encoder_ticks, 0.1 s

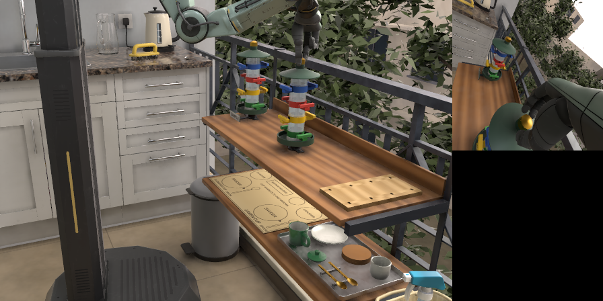R joints 22 26 92 39 -108 -67, 614 -78 309, 0 0 -100, 48 87 0, 35, tips 19 29 149, 31 83 150, 9 83 149, -13 48 80. Torso joints 831. Base. Camera 78 -1511 570, 19 91 -36, 98 -20 1
2294,2339,3093,2487,824,1283,35,19,29,149,31,83,150,9,83,149,-13,48,80,831,0,0,2048

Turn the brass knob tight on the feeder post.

2293,2339,3095,2487,824,1284,30,19,32,149,31,80,150,9,80,149,-13,48,79,831,0,0,2048
